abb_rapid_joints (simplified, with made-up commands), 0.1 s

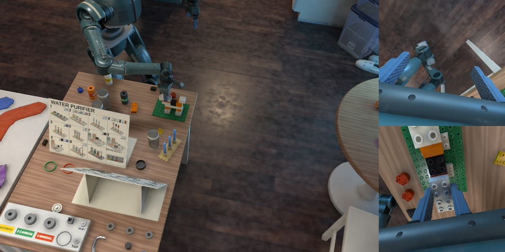R joints 82 35 -91 78 -96 83 19, 542 -196 112, 1 -1 -100, 42 -91 1, 31. L joints 72 68 -57 127 94 -107 -66, 346 278 243, 0 0 -100, 83 -56 0, 110. Torso joints 379. Base. Camera 1355 -1140 1567, -33 48 -81, 79 61 4
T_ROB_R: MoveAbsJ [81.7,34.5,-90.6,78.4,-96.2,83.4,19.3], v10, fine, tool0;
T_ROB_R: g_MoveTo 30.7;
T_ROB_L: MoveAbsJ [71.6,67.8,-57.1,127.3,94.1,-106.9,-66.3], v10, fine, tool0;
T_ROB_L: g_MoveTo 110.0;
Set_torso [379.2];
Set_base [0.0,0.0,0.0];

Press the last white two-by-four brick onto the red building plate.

T_ROB_R: MoveAbsJ [80.5,34.2,-91.1,77.5,-96.5,82.3,18.8], v100, fine, tool0;
T_ROB_R: g_MoveTo 0.3;
T_ROB_L: MoveAbsJ [71.7,67.5,-57.2,126.9,94.1,-107.1,-66.3], v20, fine, tool0;
Set_torso [378.3];
